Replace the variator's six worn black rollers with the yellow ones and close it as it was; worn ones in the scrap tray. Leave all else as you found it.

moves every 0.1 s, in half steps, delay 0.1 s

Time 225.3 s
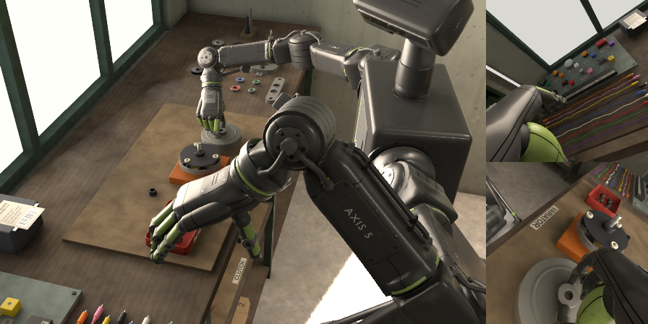C536 R483733601515599497483500402014t517527606i517566608m507545562r490543556l478542551e544667604 L486631381499600500599501486096t515512623i521394624m504394625r487393622l472396602e558633349

R494426480
R489418464e510468510
R483420450e502466506
R479430436500500502500
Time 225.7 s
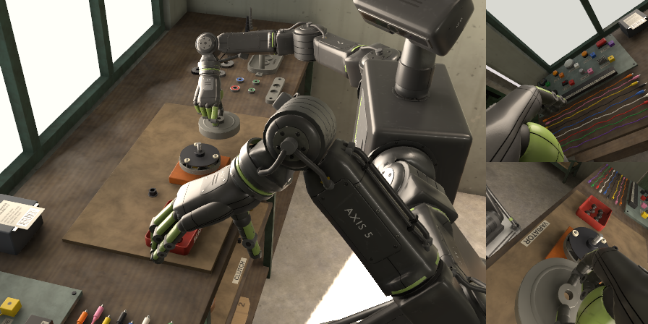C536 R481719597515599497483500402014t517527606i517566608m507545562r490543556l478542551e546661607 L486631381499600500599501486096t515512623i521394624m504394625r487393622l472396602e558633349

R474444427
R470458419
R468476413500500502500
R470494417
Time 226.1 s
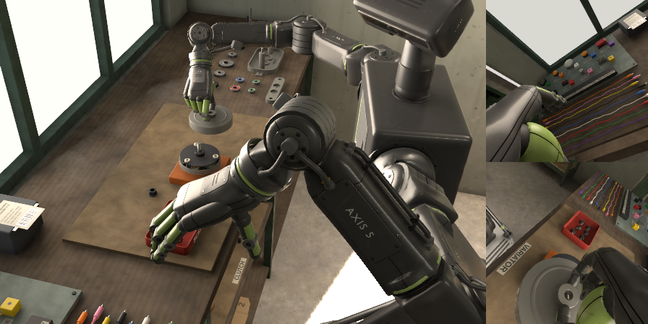C536 R475706579514599498483500401014t517527606i517566608m507545562r490543556l478542551e542658605 L486631381499600500599501486096t515512623i521394624m504394625r487393622l472396602e559632349

R476506428500500502500
R485512448
R491512470
R498508488e494498496
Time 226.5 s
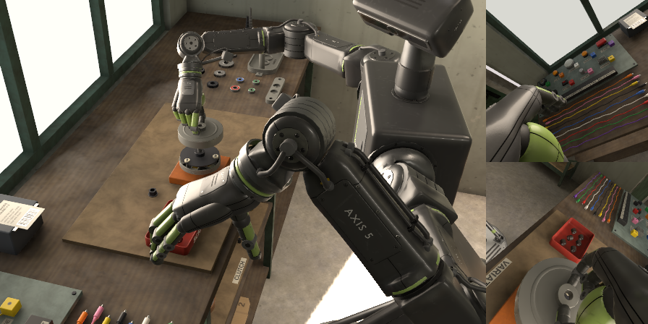C536 R470708565514599498483501401014t517527606i517566608m507545562r490543556l478542551e537659602 L486631381499600500599501486096t515512623i521394624m504394625r487393622l472396602e559633349

hold
hold
hold
hold
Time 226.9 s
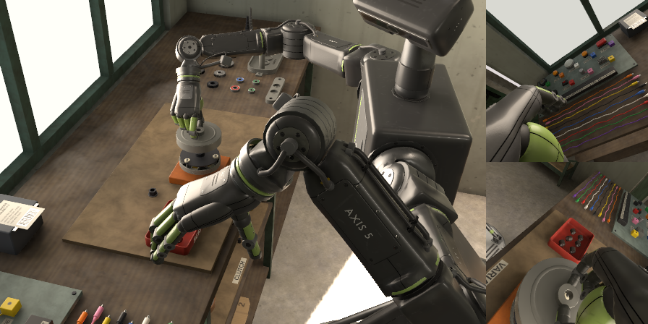C536 R469709564513599498483500401014t517527606i517566608m507545562r490543556l478542551e537659602 L486631381499600500599501486096t515512623i521394624m504394625r487393622l472396602e558633349

hold
R502498502
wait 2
R504504500
R504510500500500502500
R504522500
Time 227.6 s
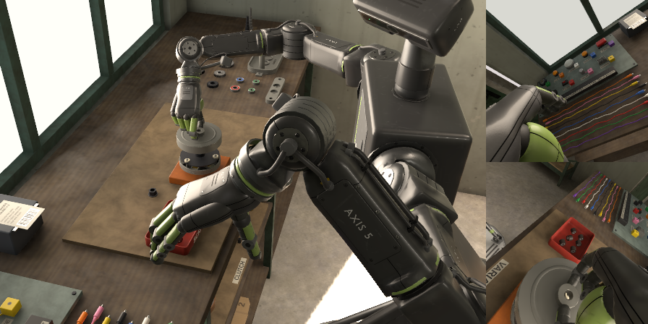C536 R469710564513599498483500401014t517527606i517566608m507545562r490543556l478542551e537659602 L486631381499600500599501486096t515512623i521394624m504394625r487393622l472396602e558633349

R502528500
R502530500
R502526500
R502516502
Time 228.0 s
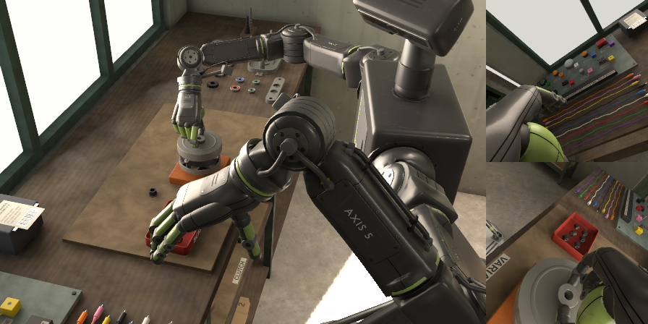C536 R470716564513599498483500401014t517527606i517566608m507545562r490543556l478542551e537662602 L486631381499600500599501486096t515512623i521394624m504394625r487393622l472396602e558633349

R502506502
R502500500502500500500
R502498500
hold
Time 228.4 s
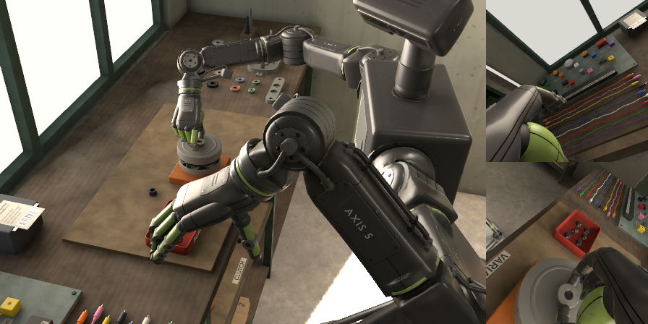C536 R469718564513599499483501401014t517527606i517566608m507545562r490543556l478542551e537663602 L486631381499600500599501486096t515512623i521394624m504394625r487393622l472396602e558633349

hold
R502504502
R502510502
R502518500
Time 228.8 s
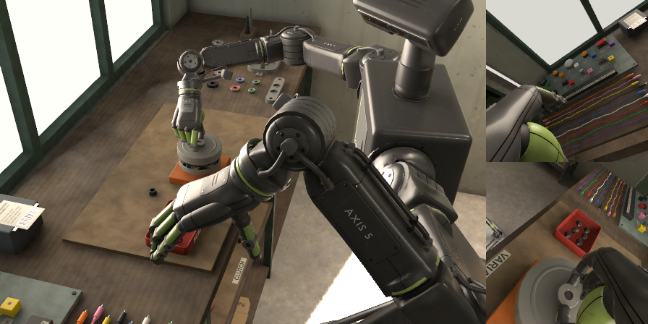C536 R469719564513599499483501401014t517527606i517567608m507545562r490543556l478542551e537663601 L486631381499600500599501486096t515512623i521394624m504394625r487393622l472396602e558633349

R504520500
R502514500
R502508500
hold
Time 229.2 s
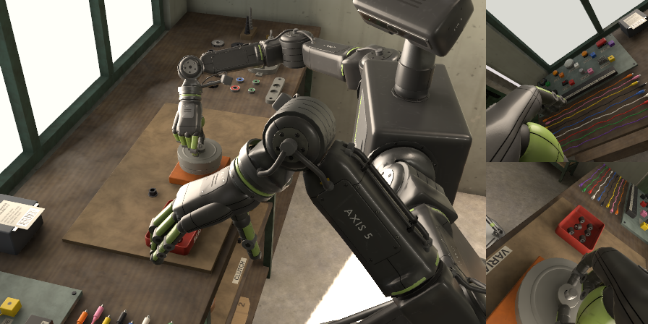C536 R469723564513599499483501401014t517527606i517567608m507545562r490543556l478542551e537665601 L486631381499600500599501486096t515512623i521394624m504394625r487393622l472396602e558633349

hold
R502498502
hold
Rt500507497i502491497
Rt500503499i501497499
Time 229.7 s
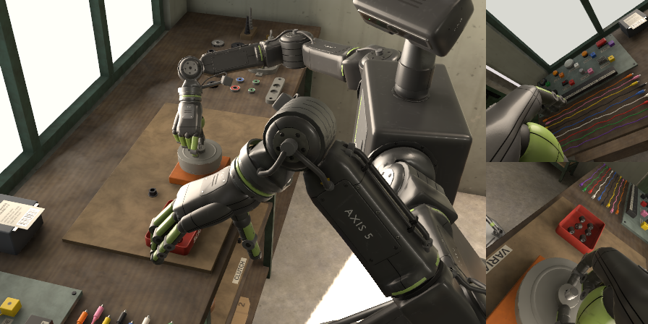C536 R469723564513599499483501401014t517527606i517567608m507545562r490543556l478542551e537665601 L486631381499600500599501486096t515512623i521394624m504394625r487393622l472396602e558633349

Rt500499500i500501500
Rt500496501i499503500
Rt500494501i499505500
Rt499492500i499508500m500499505r500498504l500498504
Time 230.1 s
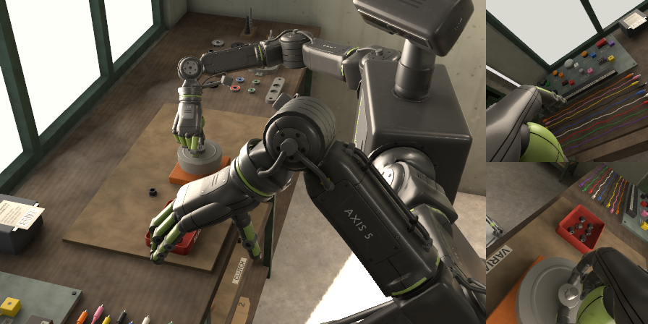C536 R469723564513599499483501401017t517524607i517569608m507545562r490543556l478542551e537665601 L486631381499600500599501486096t515512623i521394624m504394625r487393622l472396602e558633349

Rt499495499m500499506r500499503l500499503
R502500500m500501507r500498507l501498506
Rm500500506r500499504
Rt501501500i500501500m500500505r500500504l500500503
